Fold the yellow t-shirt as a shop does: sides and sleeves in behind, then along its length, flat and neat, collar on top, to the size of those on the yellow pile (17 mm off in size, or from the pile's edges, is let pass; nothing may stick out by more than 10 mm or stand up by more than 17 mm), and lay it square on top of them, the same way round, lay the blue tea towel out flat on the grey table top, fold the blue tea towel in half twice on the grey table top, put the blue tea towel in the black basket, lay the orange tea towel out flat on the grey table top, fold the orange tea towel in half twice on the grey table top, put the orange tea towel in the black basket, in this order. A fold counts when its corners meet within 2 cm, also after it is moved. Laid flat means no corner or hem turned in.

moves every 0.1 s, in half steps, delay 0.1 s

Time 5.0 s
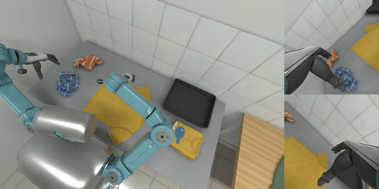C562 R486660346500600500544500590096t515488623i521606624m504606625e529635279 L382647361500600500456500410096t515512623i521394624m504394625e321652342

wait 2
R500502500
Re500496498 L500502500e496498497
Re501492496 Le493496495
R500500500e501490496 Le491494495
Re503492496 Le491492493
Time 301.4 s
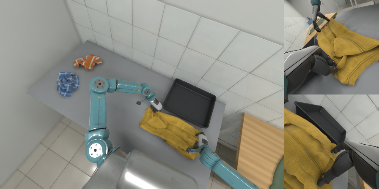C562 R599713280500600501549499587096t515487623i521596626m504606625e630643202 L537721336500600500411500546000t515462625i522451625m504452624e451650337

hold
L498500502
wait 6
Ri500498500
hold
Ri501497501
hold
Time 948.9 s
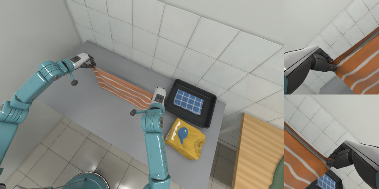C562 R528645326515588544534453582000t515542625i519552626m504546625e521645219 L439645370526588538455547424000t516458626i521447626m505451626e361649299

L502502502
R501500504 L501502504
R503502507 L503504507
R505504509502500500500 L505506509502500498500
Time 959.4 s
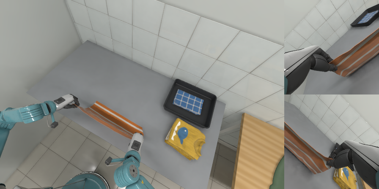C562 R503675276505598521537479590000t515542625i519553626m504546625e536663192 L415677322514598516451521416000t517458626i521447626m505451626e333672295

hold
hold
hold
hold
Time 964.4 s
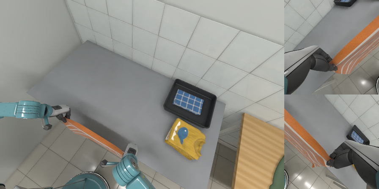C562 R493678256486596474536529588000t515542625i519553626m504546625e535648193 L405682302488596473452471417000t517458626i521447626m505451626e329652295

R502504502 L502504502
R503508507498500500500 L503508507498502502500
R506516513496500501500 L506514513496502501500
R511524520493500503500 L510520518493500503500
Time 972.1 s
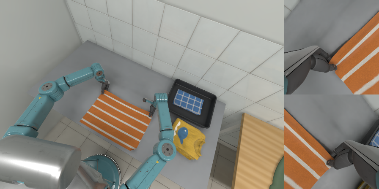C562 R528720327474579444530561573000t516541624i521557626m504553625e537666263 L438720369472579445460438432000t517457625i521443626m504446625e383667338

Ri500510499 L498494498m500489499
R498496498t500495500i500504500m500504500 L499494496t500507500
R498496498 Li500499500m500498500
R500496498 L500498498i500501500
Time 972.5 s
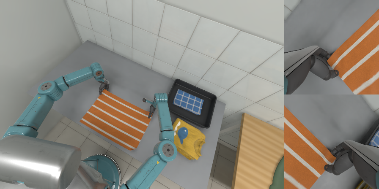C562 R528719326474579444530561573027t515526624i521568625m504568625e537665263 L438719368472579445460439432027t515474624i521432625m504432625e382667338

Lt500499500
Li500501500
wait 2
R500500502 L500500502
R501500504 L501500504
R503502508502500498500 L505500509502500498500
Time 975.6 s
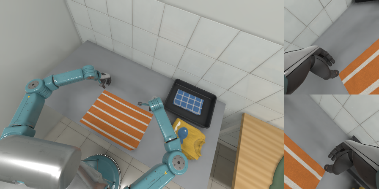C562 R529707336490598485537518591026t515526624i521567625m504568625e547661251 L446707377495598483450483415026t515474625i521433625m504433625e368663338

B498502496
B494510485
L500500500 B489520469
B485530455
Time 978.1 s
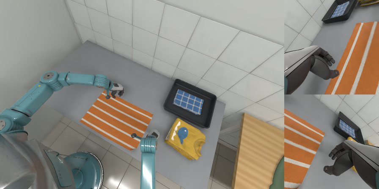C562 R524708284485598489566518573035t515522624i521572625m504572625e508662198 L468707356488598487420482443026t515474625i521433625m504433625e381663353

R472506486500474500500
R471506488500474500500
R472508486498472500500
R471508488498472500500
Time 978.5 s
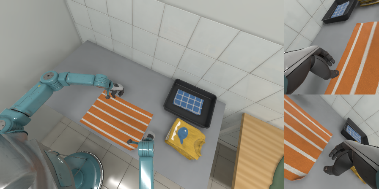C562 R519709281488598486551518584036t515521624i521572625m504572625e509663194 L468707356488598487420482443026t515474625i521433625m504433625e381663353

R471506488498474500500
R471506488498474500500
R472506486498472500500
R472508486498472500500
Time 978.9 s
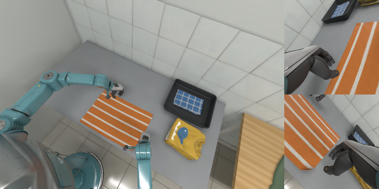C562 R513710278492598482533519592036t515521624i521572625m504572625e509664191 L468707356488598487420482443026t515474625i521433625m504433625e381663353

R472508486500472500500
R472508486500474500500e500498488
R470506487498474500500
R471506488498474500500
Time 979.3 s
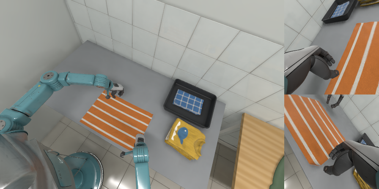C562 R506712274497598481512520597036t515521624i521572625m504572625e509665188 L468707356488598487420482443026t515474625i521433625m504433625e381663353

R475506488498476500500
R481504489498480500500
R487502494500488500500
R492502497500494500500
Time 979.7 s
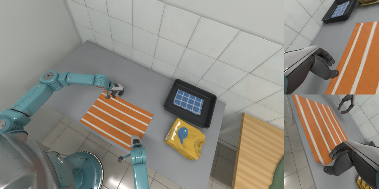C562 R502713272501598479497521598036t515521624i521572625m504572625e508665187 L468707356488598487420482443026t515474625i521433625m504433625e381663353

hold
hold
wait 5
R500502502500498500500
hold
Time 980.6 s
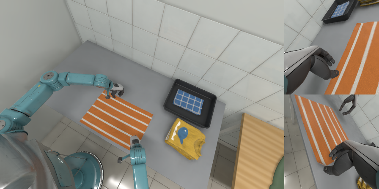C562 R501713272501598479494521598036t515521624i521572625m504572625e508665187 L468707356488598487420482443026t515474625i521433625m504433625e381663353

R500506500500496500500
R500508498500494500500
R499510496500494500500
R497512495500494500500
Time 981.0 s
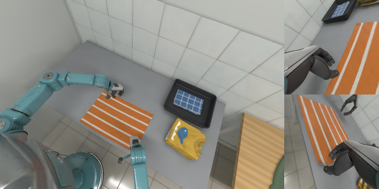C562 R501715272502598479491521597036t515521624i521572625m504572625e508666187 L468707356488598487420482443026t515474625i521433625m504433625e381663353

R497512495500492500500
R497512493500492500500
R497512493500492500500
R497512492500492500500
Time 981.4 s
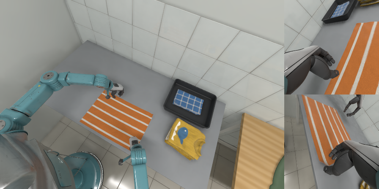C562 R500717271503598480487521597036t515521624i521572625m504572625e508667186 L468707356488598487420482443026t515474625i521433625m504433625e381663353

R497512492500492502500
R497514492500494502500
R499514490500496500500
R502514488
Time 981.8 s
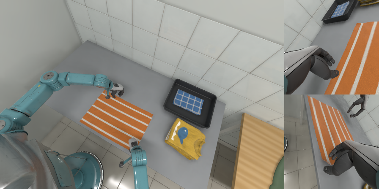C562 R499720269504598480481521596036t515521624i521572625m504572625e508668185 L468707356488598487420482443026t515474625i521433625m504433625e381663353

R502510484
R505506482
R505502482
R502500484
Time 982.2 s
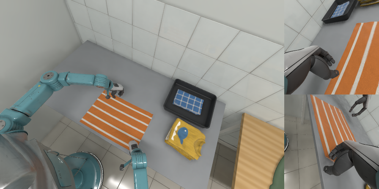C562 R500722266504598480480521596036t515521624i521572625m504572625e508669181 L468707356488598487420482443026t515474625i521433625m504433625e381663353

R502500488
R503500494
R502500498
hold
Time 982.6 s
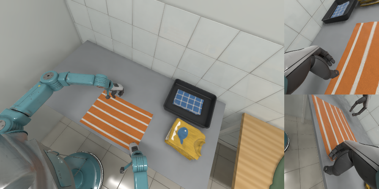C562 R500722263504598480480521596036t515521624i521572625m504572625e507669179 L468707356488598487420482443026t515474625i521433625m504433625e381663353

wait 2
R500504500
R500506500
R500508500
R500508500
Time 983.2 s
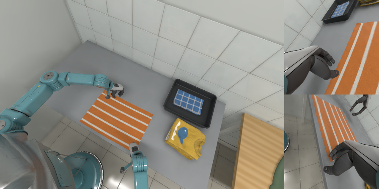C562 R501723263504598480480521596035t515521624i521572625m504572625e507669179 L468707356488598487420482443026t515474625i521433625m504433625e381663353

hold
Rm500501500
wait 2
Ri501502500
Ri501502501
Ri501503501
Rm500501501
R500500500
R500502498
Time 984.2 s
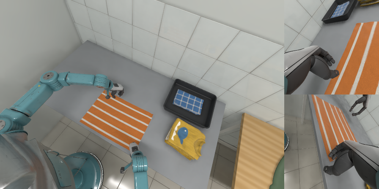C562 R501723264504598480480520596035t515521624i521571625m504572625e507669179 L468707356488598487420482443026t515474625i521433625m504433625e381663353

R499498496i500503501
R499488494498500500500
R498480498m500500499
R498478500498500500500i500499499
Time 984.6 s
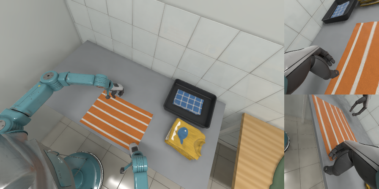C562 R501722263504598480480521596037t515521624i522574626m504573626e507669178 L468707356488598487420482443026t515474625i521433625m504433625e381663353

R497478504i500498499
R495478505
R493480509
R490480511
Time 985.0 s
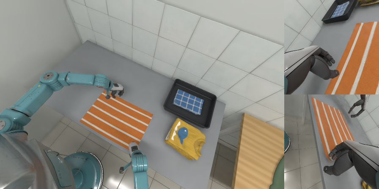C562 R500718263504598479480522596036t515521624i521573625m504573625e508667179 L468707356488598487420482443026t515474625i521433625m504433625e381663353

R488482514
R485482518
R485484520
R485484522
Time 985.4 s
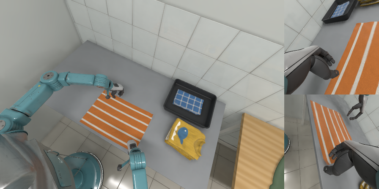C562 R497713266504598479480522596036t515521624i521573625m504573625e508666183 L468707356488598487420482443026t515474625i521433625m504433625e381663353

R487488520
R490494515
R495498507
hold
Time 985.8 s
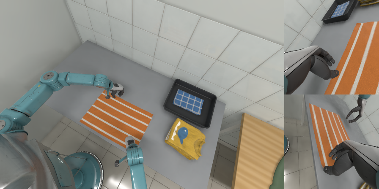C562 R495710270504598479480522596036t515521624i521573625m504573625e508665187 L468707356488598487420482443026t515474625i521433625m504433625e381663353

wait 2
R498500502t500498500i500501500m500502500 Lt500506500i500494500m500494500
R493498503500498500500 L498500502500502500500t500507500i500493500m500493500
R487498506500496500500 L496500501500504500500
R482496512502494500500 L493500503500508498500
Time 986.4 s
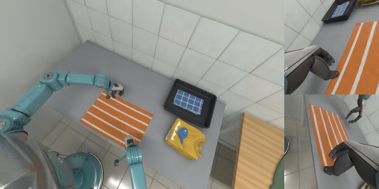C562 R494710271504598479480522596038t515521624i522573625m504574625e509665188 L468707356488598487419482443031t515476625i521430625m504430625e381663353

R473494516502492500500 L492500503502510498500
R465494521502490500500 L489500504502512498500
R456494526504488501500e500494528 L487500506502516498500
R451494529504488503500 L485500508502518498500
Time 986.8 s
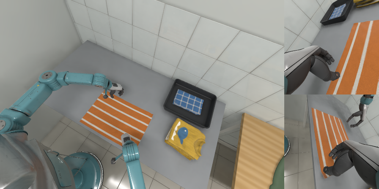C562 R488709274505598480474521594040t515519624i522574625m504575625e508665192 L466707357488599489415484449040t515480624i521426625m504426625e378664354

R449494531504486503500 L483500508502520498500
R447494531504486503500 L483500508501520496500
R447496531504486501500 L482500510501520496500
R447496531504484501500 L483500508502520498500
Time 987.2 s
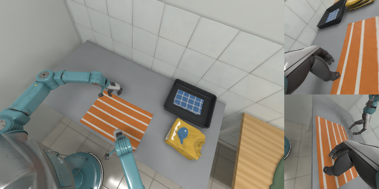C562 R478708281506598483465518592040t515519624i522574625m504575625e508665200 L463707359488599492409486462040t515480624i521426625m504426625e374664355

R447498531504484503500 L483500508502520498500
R449498531506486503500 L483500508502518498500
R449500531506486503500 L483500508503518496500
R447498531504484503500 L483500508503520496500
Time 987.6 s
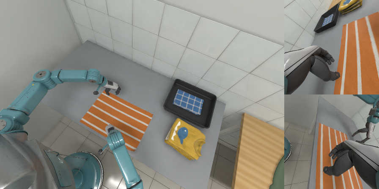C562 R466707287506599487454514588040t515519624i522574625m504575625e506666209 L459707361489599495404488475040t515480624i521426625m504426625e369665356

R447498529504484501500 L483500508502520498500
R449500529504486501500e484498540 L485500508502520498500
R449502529504484503500e484498540 L485500508500520498500
R449500529504482503500 L483502508500520498500
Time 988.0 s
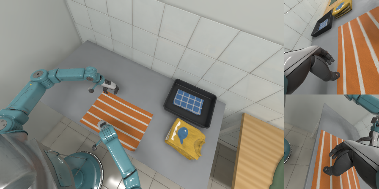C562 R456707293507599490446512583040t515519624i522574625m504575625e503667218 L456707362491600498401490487040t515480624i521426625m504426625e365666356

R450502527504482503500 L483506508500520498500
R450504527504482503500 L485504508501520496500
R450508527501482504500 L485506508499520496500
R450510527501480504500 L485510508498522498500
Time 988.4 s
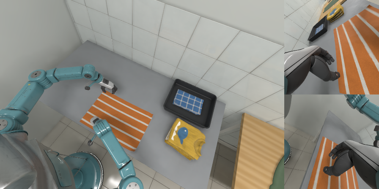C562 R446707299506600493435509576040t515519624i522574625m504575625e498668227 L452708364492600500400492502040t515480624i521426625m504426625e361667357

R451510527504480503500 L482512510500522498500
R451512527504480503500 L482512510500520498500
R451514527504480503500 L485514508498520498500
R451514527504482503500 L485516508498520498500
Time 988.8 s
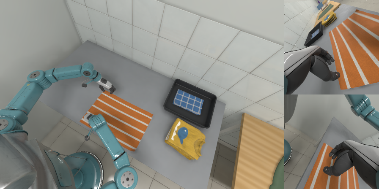C562 R434710306504600496423506564040t515519624i522574625m504575625e492670236 L448710366495600501402495520040t515480624i521426625m504426625e359668357

R452516525504482503500e467506533 L485516508499520496500e494502499
R454516522502482502500e469496532 L485516506501520496500
R461514520502484502500e474488528 L487514506500518498500
R467512519502486502500e476484525 L489512506498514500500
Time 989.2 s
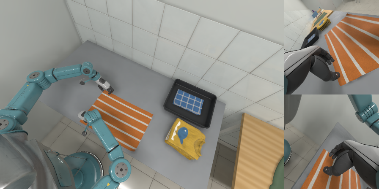C562 R423713311503600498415504553040t515519624i522574625m504575625e484671244 L445713367498600501406498535040t515480624i521426625m504426625e358670356

R474510514502488502500e481486519 L493510505498512498500
R478508509502492502500e486492514 L493508503500510498500
R487506506502496502500e491498507
R493502505 L498502502500502500500
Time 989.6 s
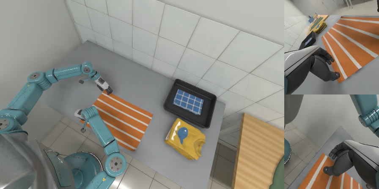C562 R417716315502600499411502545040t515519624i522574625m504575625e480669248 L443716368499600500410499543040t515480624i521426625m504426625e358671356

R498500502500498500500
hold
hold
hold
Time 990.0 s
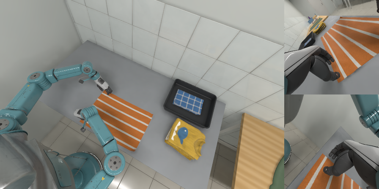C562 R416716315501600500410501544040t515519624i522574625m504575625e479669249 L443716369499600500410499544040t515480624i521426625m504426625e358671356

R500506500 L500504500
R498512500 L500512500
R498518500 L502518500
R498522500 L502520500
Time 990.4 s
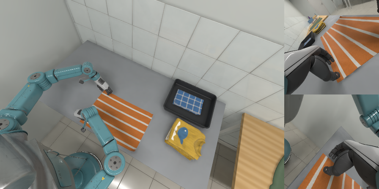C562 R416717315501600500410501544040t515519624i522574625m504575625e479669249 L443718369499600500410499544040t515480624i521426625m504426625e358671356

R498522500 L502522498
R498522500 L500522498
R498520498 L500520500
R498514500 L502514500502500500500
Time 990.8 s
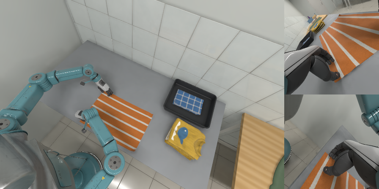C562 R416722315501600499410501544040t515519624i522574625m504575625e478672248 L443722368499600500410499544040t515480624i521426625m504426625e358673356

R500506500 L502508500
R500502500 L500502500
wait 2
R500502500 L500502500
R500504500 L500504500
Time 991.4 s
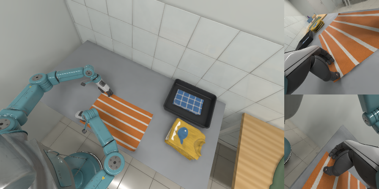C562 R416724315501600500410501544040t515519624i522574625m504575625e478673248 L444723368499600501410498544040t515480624i521426625m504426625e358674355

R500506500 L500508500
R500510500 L500508500
Ri499501500 L498510500
Ri499502500
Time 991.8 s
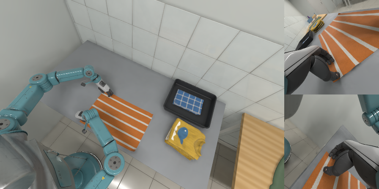C562 R415724315501600500410501544039t515519624i521573625m504574625e478674248 L444724368499600501410499544039t515481624i521426625m504426625e358674355

Rm500500501
Ri500503501 Li500499501m500499501
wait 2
Rt500505500i500496500m500495500 Lt500494500i500505500m500505500
R502508498 L500510500i500506500
Ri500495500m500495500 Lm500505500
